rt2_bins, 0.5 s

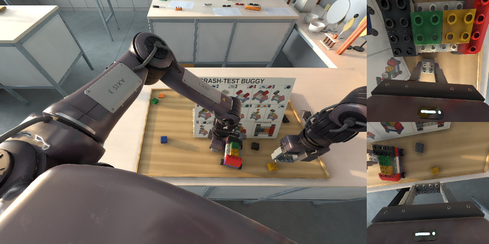R 447 -231 170, 0 0 -100, 34 -94 -1, 63. L 458 10 26, 0 0 -100, -100 -3 0, 31. Base. Head 24 56. Camera 122 27 682, 51 23 -83, 40 -92 0

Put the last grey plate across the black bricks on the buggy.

0 128 128 128 128 128 128 138 127 129 145 128 128 128 211 128 128 128 128 128
